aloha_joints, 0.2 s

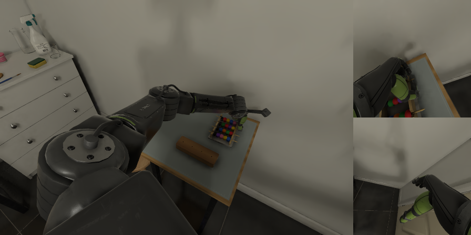R joints 92 60 -58 114 -105 97 -131, 465 -266 394, 0 0 -100, 100 0 0, 96, tips 15 -12 123, 21 106 124, 4 106 125, -13 107 122, -28 104 102. L joints 62 36 -80 60 43 -45 70, 658 293 20, 7 -17 -98, -90 -44 1, 17, tips 17 -25 107, 17 -69 107, 6 -44 74, -10 -40 66, -21 -39 60. Torso joints 445. Base. Head 51 46. Camera 74 63 635, 43 55 -72, 78 -62 0
[1.088, 0.630, -1.399, 1.044, 0.756, -0.793, 1.228, 0.17, 0.017, -0.025, 0.107, 0.017, -0.069, 0.107, 0.006, -0.044, 0.074, -0.010, -0.040, 0.066, -0.021, -0.039, 0.060, 1.606, 1.052, -1.011, 1.998, -1.829, 1.700, -2.295, 1.00, 0.015, -0.012, 0.123, 0.021, 0.106, 0.124, 0.004, 0.106, 0.125, -0.013, 0.107, 0.122, -0.028, 0.104, 0.102, 0.445, 0.000, 0.000, 0.000, 0.897, 0.797]

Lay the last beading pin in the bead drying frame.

[1.105, 0.650, -1.390, 1.084, 0.763, -0.826, 1.225, 0.18, 0.017, -0.025, 0.107, 0.017, -0.069, 0.107, 0.006, -0.044, 0.073, -0.010, -0.040, 0.066, -0.021, -0.039, 0.060, 1.607, 1.052, -1.011, 1.998, -1.829, 1.700, -2.295, 1.00, 0.015, -0.012, 0.123, 0.021, 0.106, 0.124, 0.004, 0.106, 0.125, -0.013, 0.107, 0.122, -0.028, 0.104, 0.102, 0.445, 0.000, 0.000, 0.000, 0.896, 0.797]
